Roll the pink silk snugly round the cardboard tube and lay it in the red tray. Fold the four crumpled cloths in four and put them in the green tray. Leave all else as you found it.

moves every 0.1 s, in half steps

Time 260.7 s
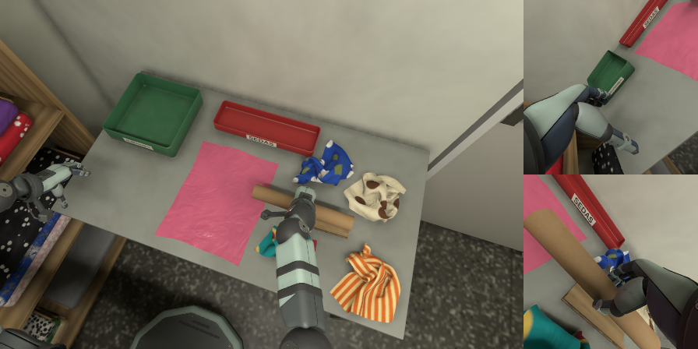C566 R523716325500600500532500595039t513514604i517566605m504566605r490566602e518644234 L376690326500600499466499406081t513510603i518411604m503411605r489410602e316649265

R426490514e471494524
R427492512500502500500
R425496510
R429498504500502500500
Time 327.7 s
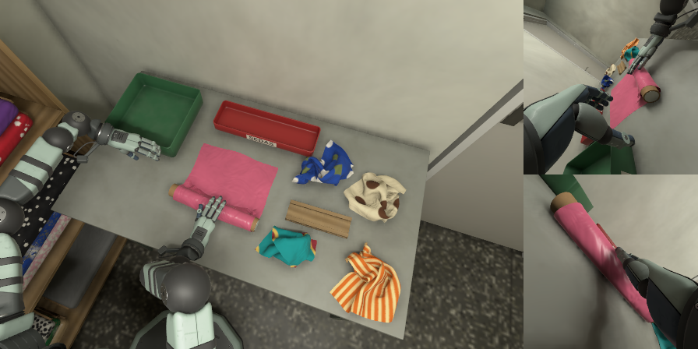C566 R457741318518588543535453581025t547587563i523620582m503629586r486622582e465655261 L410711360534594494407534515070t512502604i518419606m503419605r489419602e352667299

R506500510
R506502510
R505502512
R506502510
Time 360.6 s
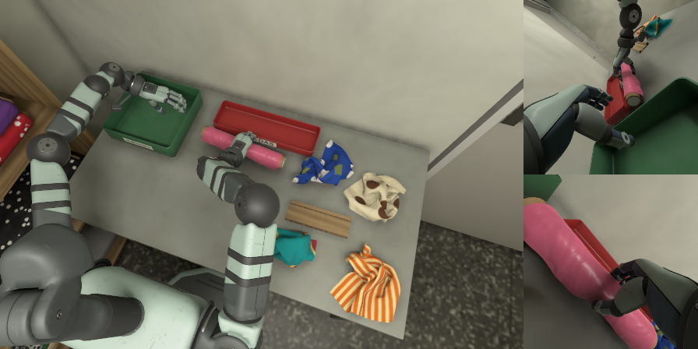C566 R483727379513594530537467587044t513513605i518569605m503569605r490569602e497649300 L425711403534594494407534515070t512502604i518419606m503419605r489419602e368668341

R507458504490498506500e519486488
R510464509488498505500
R514472516488496505500
R521478522486496505500
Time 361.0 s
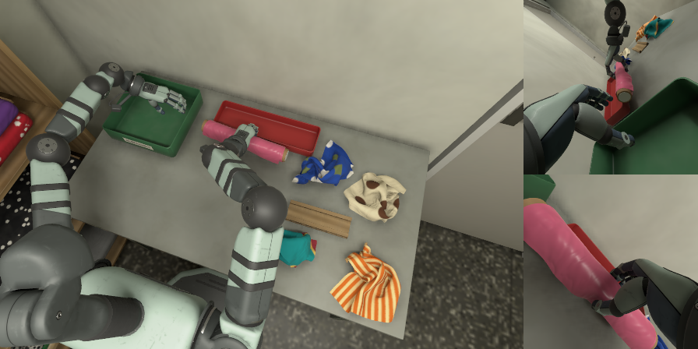C566 R485721382509597523537475590044t513513605i518569605m503569605r490569602e501646297 L425711403534594494407534515070t512502604i518419606m503419605r489419602e368668341

R527482525486498505500
R528486528486498505500
R527488530486498505500
R525490531488498507500
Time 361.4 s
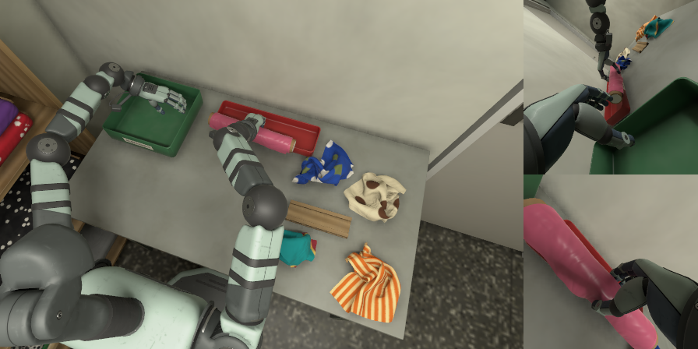C566 R491718389505599511536488593044t513513605i518569605m503569605r490569602e501649298 L425711403534594494407534515070t512502604i518419606m503419605r489419602e368668341

R526494529488498505500
R527500530489498503500
R527504530491498504500
R526506529493498504500
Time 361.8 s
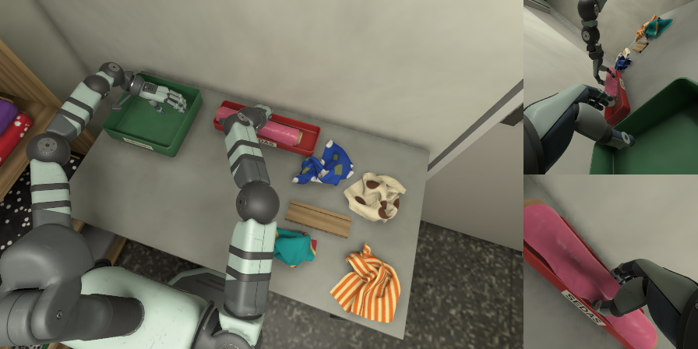C566 R497719396501600502535498594044t513513605i518569605m503569605r490569602e498656303 L425711403534594494407534515070t512502604i518419606m503419605r489419602e368668341

R524506527493500502500
R521504524493500502500
R516502517495500503500
R508498508498498501500
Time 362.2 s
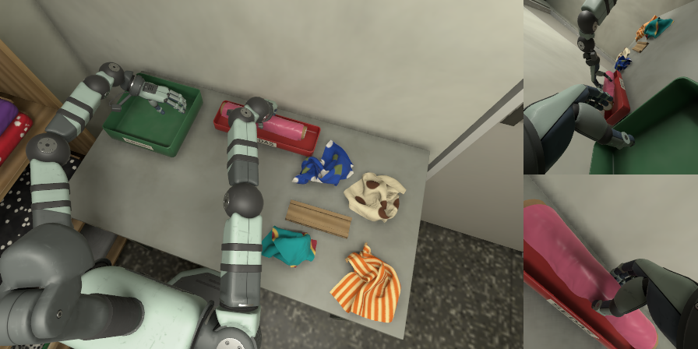C566 R501720401499600497534504594044t513513605i518569605m503569605r490569602e489669308 L425711403534594494407534515070t512502604i518419606m503419605r489419602e368668341

hold
R501496494
Re495516503
hold
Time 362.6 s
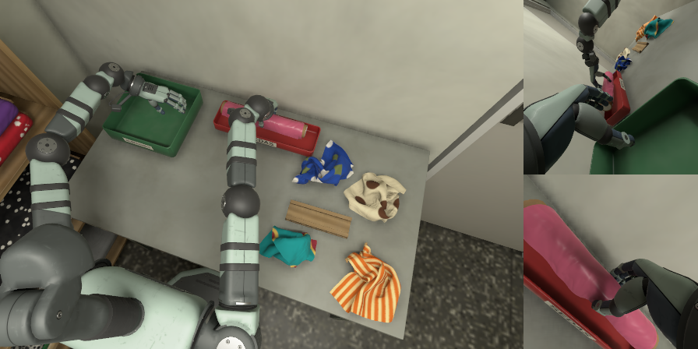C566 R501720402499600497534504594044t513513605i518569605m503569605r490569602e487673309 L425711403534594494407534515070t512502604i518419606m503419605r489419602e368668341

hold
R502498492
hold
hold
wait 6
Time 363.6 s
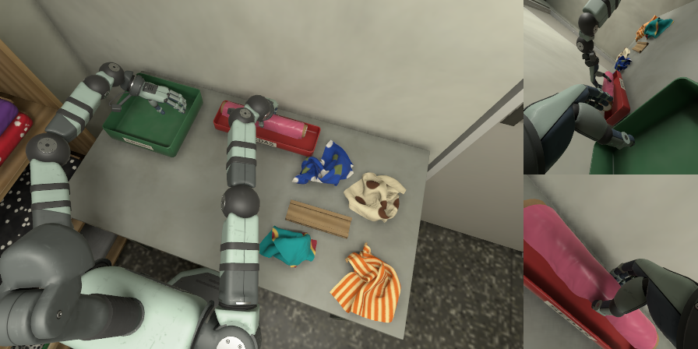C566 R501720402499600497534504594044t513513605i518569605m503569605r490569602e487674309 L425711403534594494407534515070t512502604i518419606m503419605r489419602e368668341

hold
hold
hold
hold
hold
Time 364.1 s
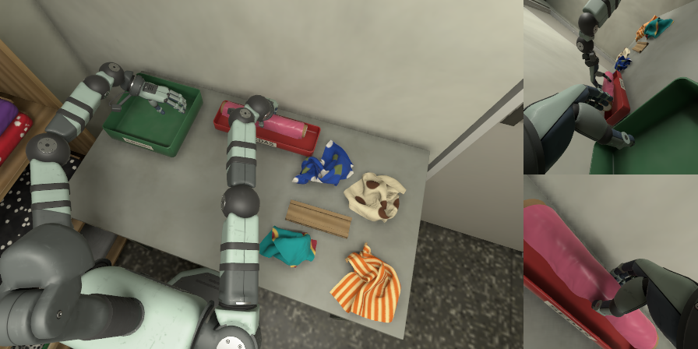C566 R501720402499600497534504594044t513513605i518569605m503569605r490569602e487674309 L425711403534594494407534515070t512502604i518419606m503419605r489419602e368668341

R502504492e504498499
R502512492e509494498
R502518492e511494499
R502522492502500500500e511498499
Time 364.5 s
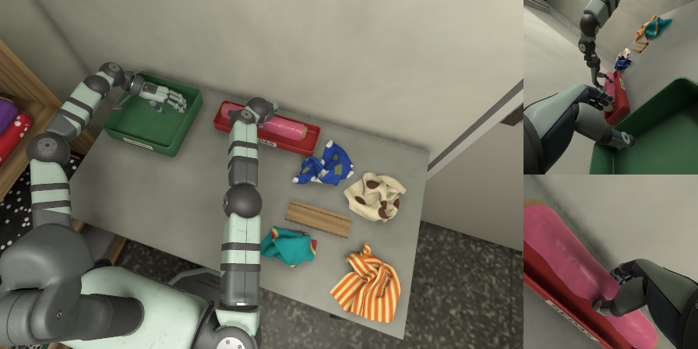C566 R501723402499600496534504594044t513513605i518569605m503569605r490569602e489672308 L425711403534594494407534515070t512502604i518419606m503419605r489419602e368668341

R502524490502500499500e510504501
R501524490502500499500
R500518492
R500510494
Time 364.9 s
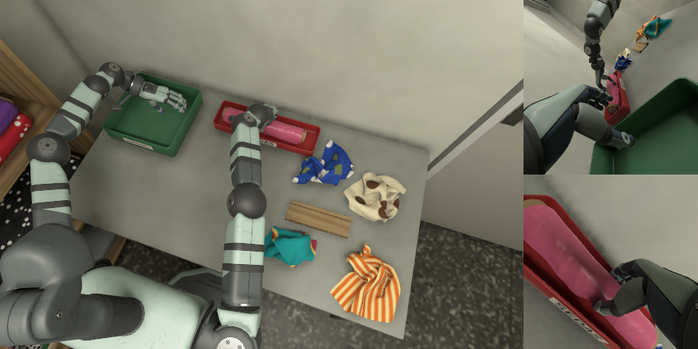C566 R501728402500600498534502594044t513513605i518569605m503569605r490569602e491671308 L425711403534594494407534515070t512502604i518419606m503419605r489419602e368668341

R501504494
hold
hold
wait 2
R501498490
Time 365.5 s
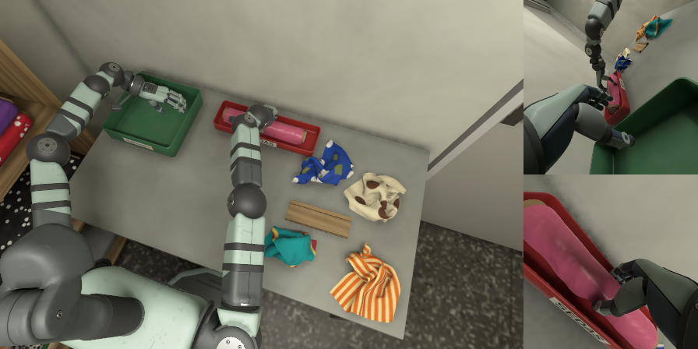C566 R501729402500600498534502594044t513513605i518569605m503569605r490569602e491672308 L425711403534594494407534515070t512502604i518419606m503419605r489419602e368668341

hold
hold
hold
hold
hold
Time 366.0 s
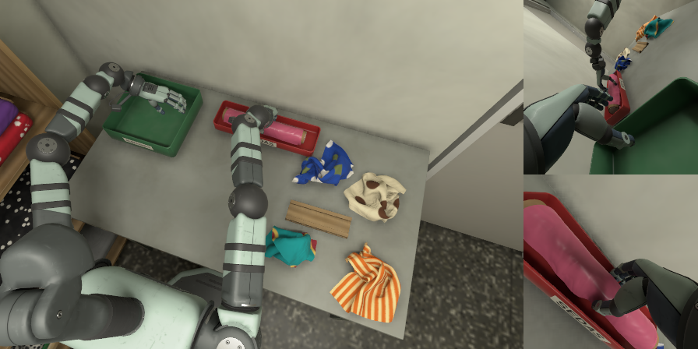C566 R501729401500600498534502594044t513513605i518569605m503569605r490569602e492671308 L425711403534594494407534515070t512502604i518419606m503419605r489419602e368668341

hold
R500500492
R501504494
R501504494
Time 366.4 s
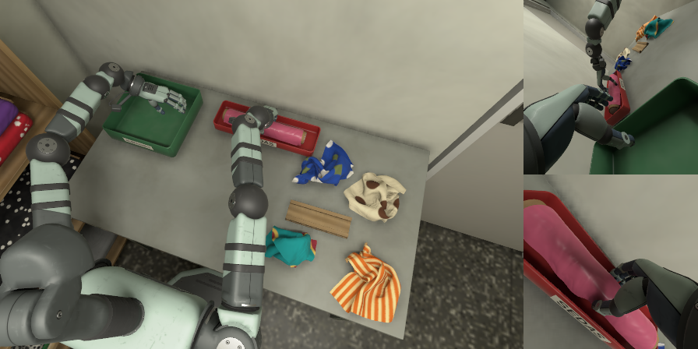C566 R501729401500600498534502594044t513513605i518569605m503569605r490569602e492671308 L425711403534594494407534515070t512502604i518419606m503419605r489419602e368668341

R500506494
R501504494
R501504494
R501504494
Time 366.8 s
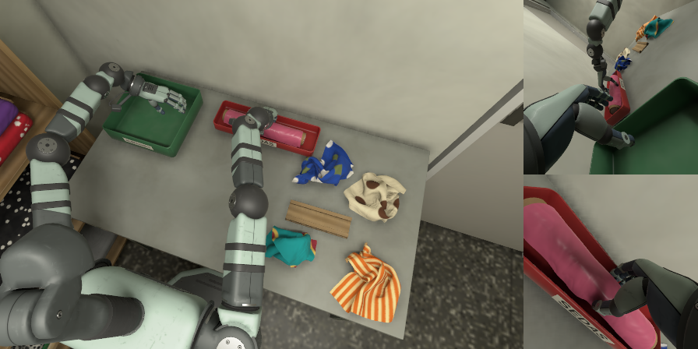C566 R501731401500600498534502594044t513513605i518569605m503569605r490569602e492672308 L425711403534594494407534515070t512502604i518419606m503419605r489419602e368668341

R501504494
R501504496
R499506496
R501498494
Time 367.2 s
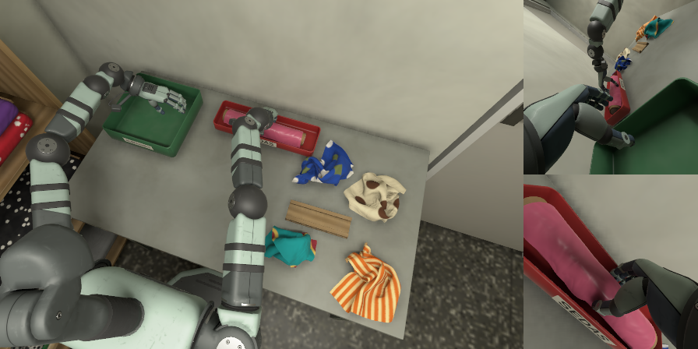C566 R501731401500600498534502594044t513513605i518569605m503569605r490569602e491673308 L425711403534594494407534515070t512502604i518419606m503419605r489419602e368668341

hold
R501500494
hold
hold
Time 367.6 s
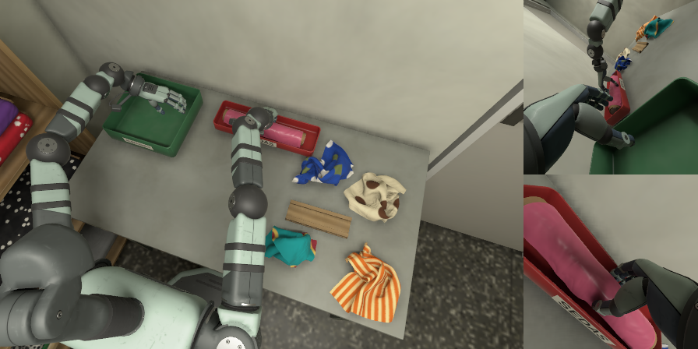C566 R501731401500600498534502594044t513513605i518569605m503569605r490569602e492672308 L425711403534594494407534515070t512502604i518419606m503419605r489419602e368668341

hold
hold
Rt500512498i500493499
Rt500505500i500497500m500499500r500500501
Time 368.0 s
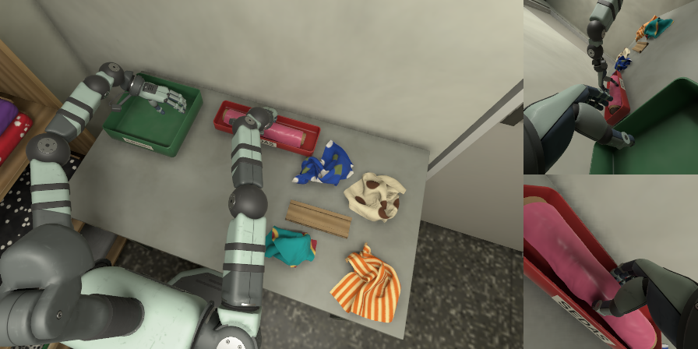C566 R501731401500600498534502594044t513513605i518569605m503569605r490569602e492672308 L425711403534594494407534515070t512502604i518419606m503419605r489419602e368668341

Rt499498500i500499500m500501500r500502500
Rt499496500i500501500
Rt499496500m500501500
Rt500498500i501500500m500499500r500499500
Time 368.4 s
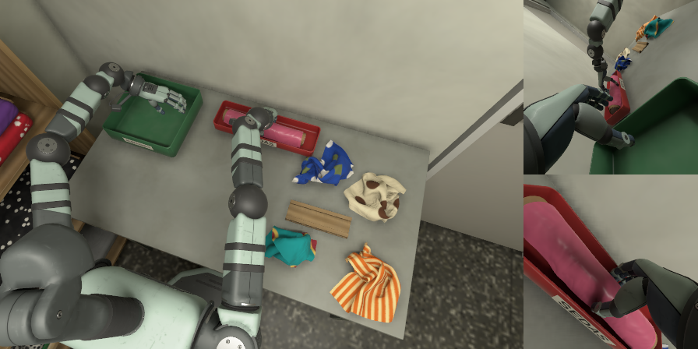C566 R501731401500600498534502594049t512509605i518570605m503570605r490571602e492672308 L425711403534594494407534515070t512502604i518419606m503419605r489419602e368668341

Rt500497500i500502500m500502500r500502500
hold
hold
hold
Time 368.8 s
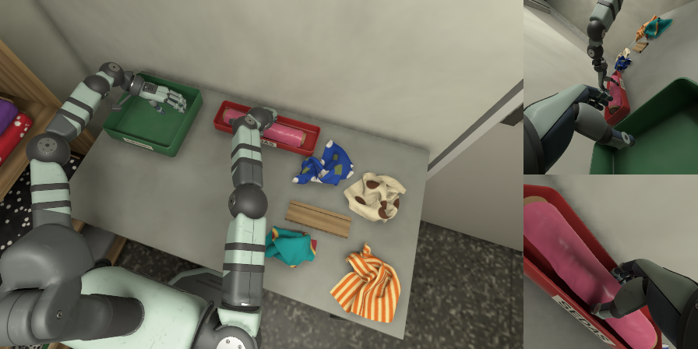C566 R501731401500600498534502594052t512507605i518572605m503572605r490572602e492672308 L425711403534594494407534515070t512502604i518419606m503419605r489419602e368668341

Rt500497500i500503500m500503500r500503500
hold
hold
hold
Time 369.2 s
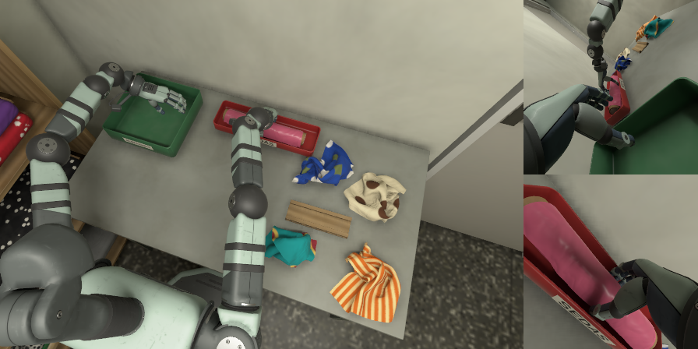C566 R501731401500600498534502594057t512504605i518574605m503574605r489575602e492672308 L425711403534594494407534515070t512502604i518419606m503419605r489419602e368668341

hold
hold
hold
R500492494
R500482492t500498500i500501500m500502500r500502500
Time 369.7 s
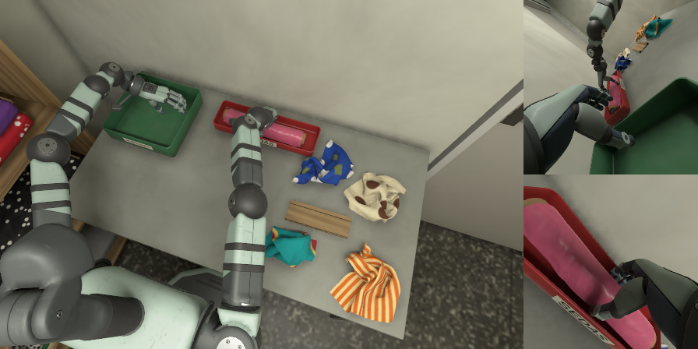C566 R501730401500600498534502594058t512504605i518575605m503575605r489575602e492672308 L425711403534594494407534515070t512502604i518419606m503419605r489419602e368668341

R500472492
R502466492i500502500
R501466490502500500500
R500468485504500499500
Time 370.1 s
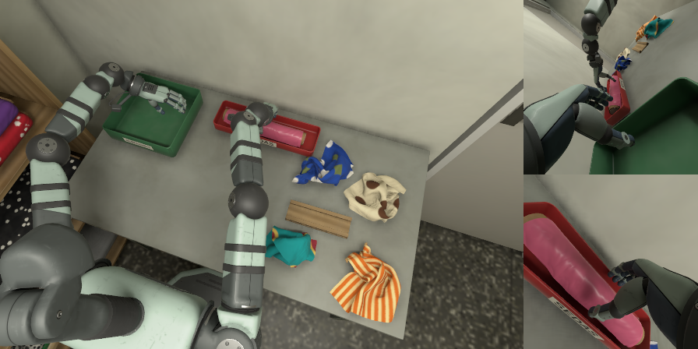C566 R501723401500600499534501594061t512503605i518576605m503576605r489577602e492668307 L425711403534594494407534515070t512502604i518419606m503419605r489419602e368668341

R499468481507500498500
R495470478509500498500
R495474478509500498500
R497476481509500496500
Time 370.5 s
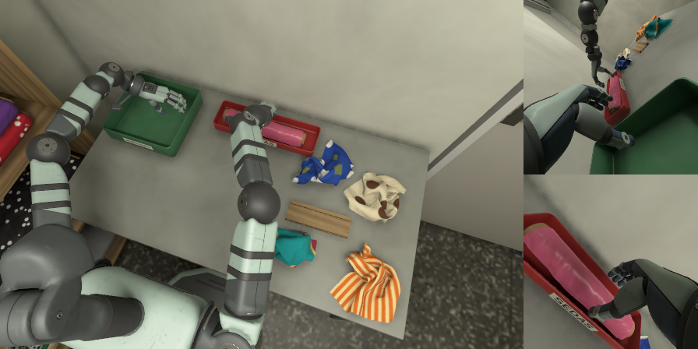C566 R500717397502600506533494594061t512503605i518577605m503576605r489577602e498657303 L425711403534594494407534515070t512502604i518419606m503419605r489419602e368668341

R496482484507500498500
R497486487504500499500
hold
hold
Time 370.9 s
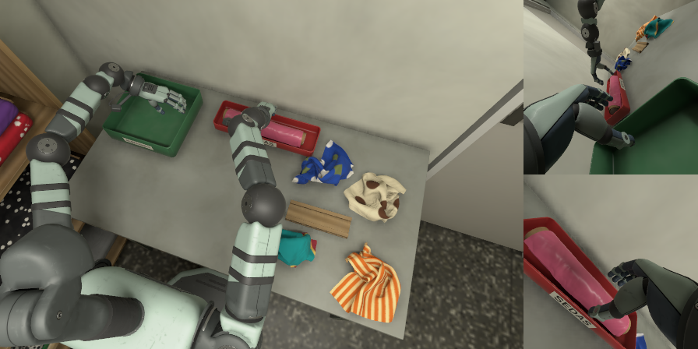C566 R499715396503600508533491594061t512503605i518577605m503576605r489577602e501653301 L425711403534594494407534515070t512502604i518419606m503419605r489419602e368668341

hold
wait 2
R500498498
hold
R502500499
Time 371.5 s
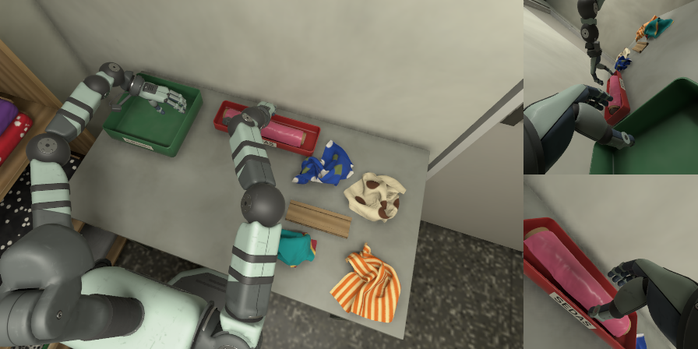C566 R499715396503600508533491594061t512503605i518577605m503576605r489577602e500653301 L425711403534594494407534515070t512502604i518419606m503419605r489419602e368668341

hold
hold
R498502493
R495506488
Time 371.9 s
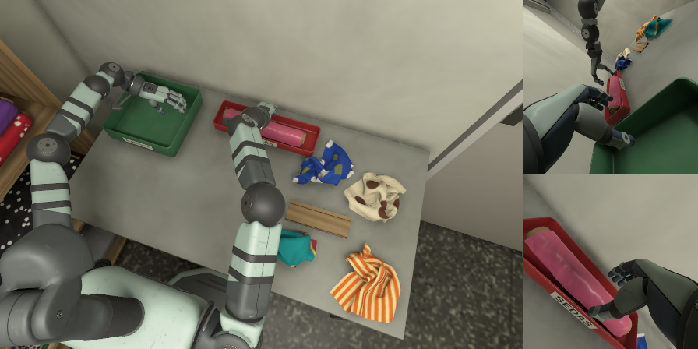C566 R499716396503600508533491594061t512503605i518577605m503576605r489577602e500653301 L425711403534594494407534515070t512502604i518419606m503419605r489419602e368668341

R492510483498500501500
R488512481
R486514482498500501500
R488516482498500501500
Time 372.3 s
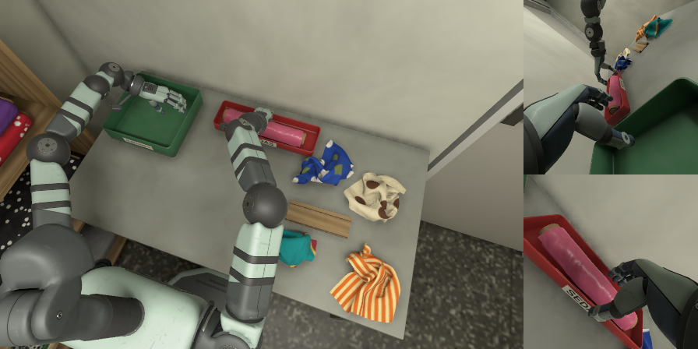C566 R496718393502600507533493594061t512503605i518577605m503576605r489577602e501652300 L425711403534594494407534515070t512502604i518419606m503419605r489419602e368668341

R489518485
R493518486498500501500
R496514491
R499510496500500500500
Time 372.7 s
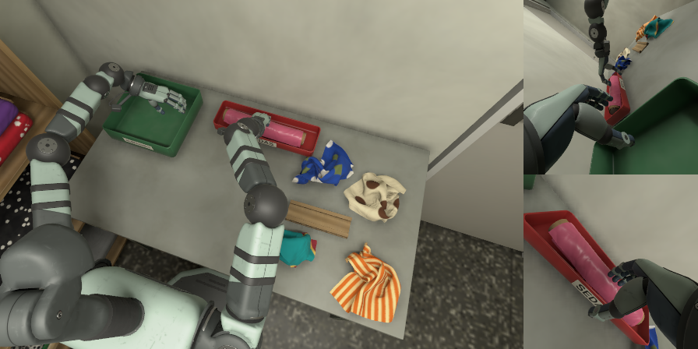C566 R494722391501600505533495594061t512503605i518577605m503576605r489577602e502652300 L425711403534594494407534515070t512502604i518419606m503419605r489419602e368668341

hold
hold
hold
R503500497
R503502497
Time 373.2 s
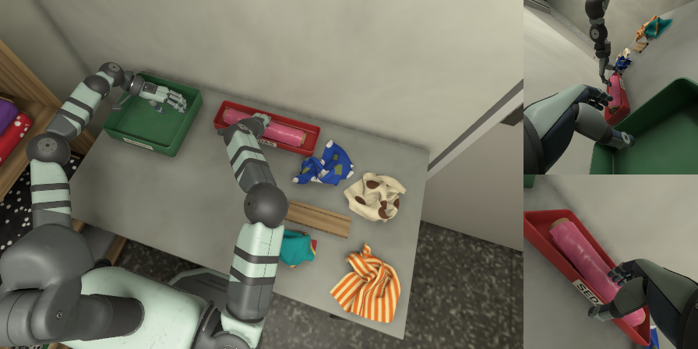C566 R494723391502600505533495594061t512503605i518577605m503576605r489577602e502653300 L425711403534594494407534515070t512502604i518419606m503419605r489419602e368668341

R503504497
R501504496
R501504496
R500504498
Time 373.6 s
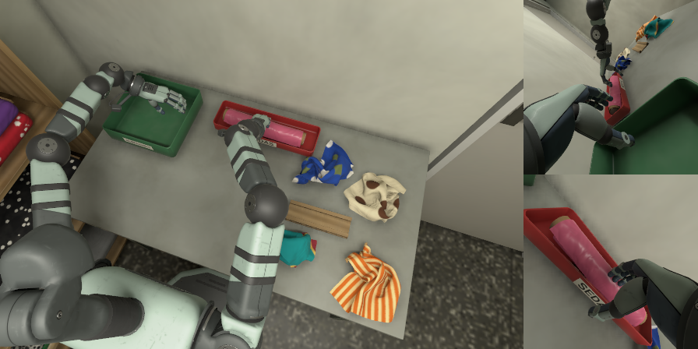C566 R495724390502600505533495594061t512503605i518577605m503576605r489577602e502653301 L425711403534594494407534515070t512502604i518419606m503419605r489419602e368668341

R502504499
R501504496
R501504496
R501504496
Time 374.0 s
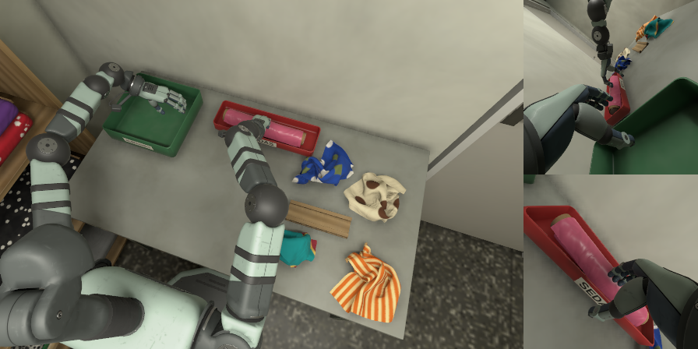C566 R495726391502600505533495594061t512503605i518577605m503576605r489577602e502654301 L425711403534594494407534515070t512502604i518419606m503419605r489419602e368668341

R503502497
hold
hold
hold
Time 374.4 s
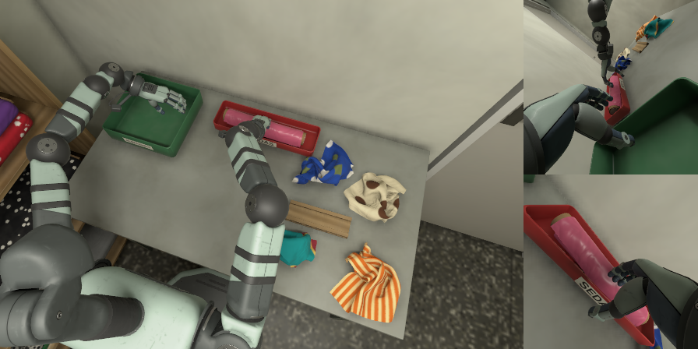C566 R495726390502600505533495594061t512503605i518577605m503576605r489577602e502654301 L425711403534594494407534515070t512502604i518419606m503419605r489419602e368668341

R502500499
R501500502
R503500505
R505500505
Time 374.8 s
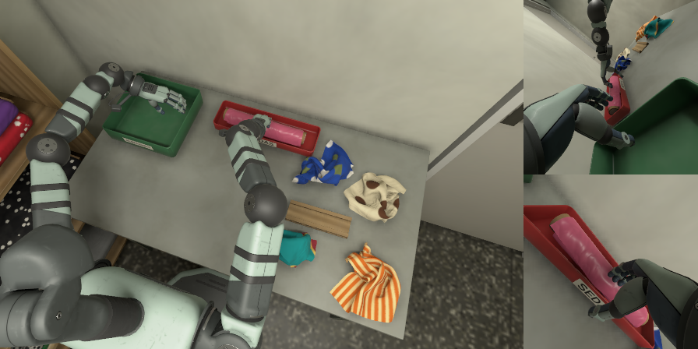C566 R495726391502600505533494594061t512503605i518576605m503576605r489577602e502655301 L425711403534594494407534515070t512502604i518419606m503419605r489419602e368668341

R504500507
R504500509
R506502510
R506502508
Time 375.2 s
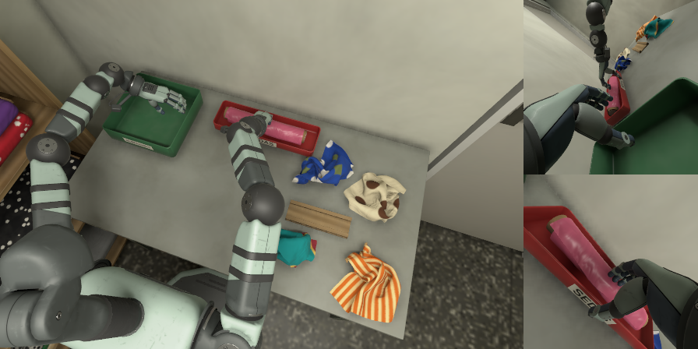C566 R496725394502600506534494594061t512503605i518577605m503576605r489577602e500657303 L425711403534594494407534515070t512502604i518419606m503419605r489419602e368668341

R504502507
R504502509
R504502509
R504502507
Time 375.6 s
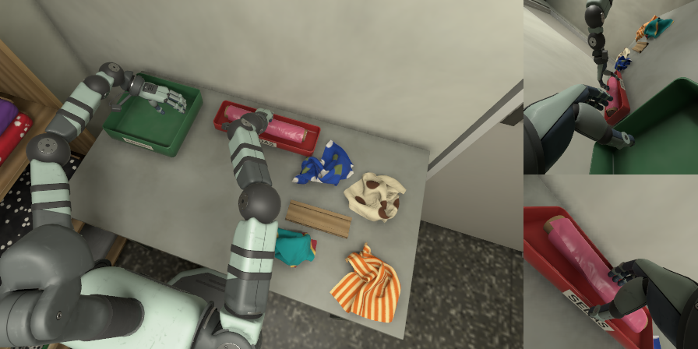C566 R497725397502600506534494594061t512503605i518577605m503576605r489577602e499659304 L425711403534594494407534515070t512502604i518419606m503419605r489419602e368668341

R504502507
R504502507m501500501
R504502507
R504504507
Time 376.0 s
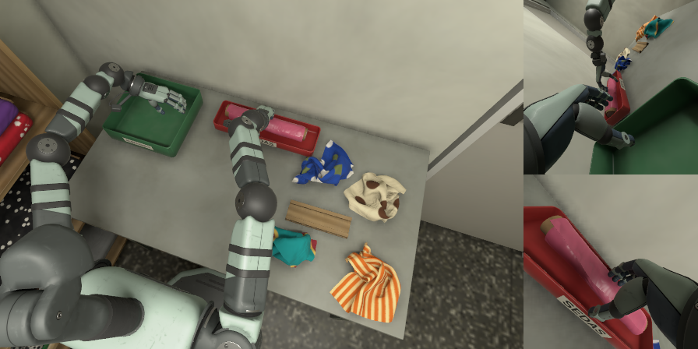C566 R498725400502600506534494594062t512502605i518577605m504577605r489577602e497661305 L425711403534594494407534515070t512502604i518419606m503419605r489419602e368668341

R504504507m500500501
R503504505
R501502502
R502502500
